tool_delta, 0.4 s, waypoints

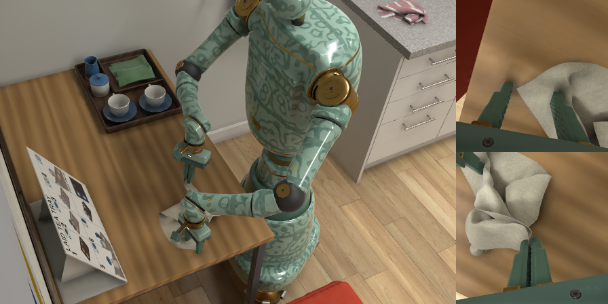R -43 1433 1209, -11 97 -23, -92 -1 39, 2. L -16 1528 1017, -1 100 0, -62 0 79, 50. Base. Camera 2301, 5 73 68, 100 -6 0

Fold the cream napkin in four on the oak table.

R500500500500500500504 L500510502500500500480 B500500500
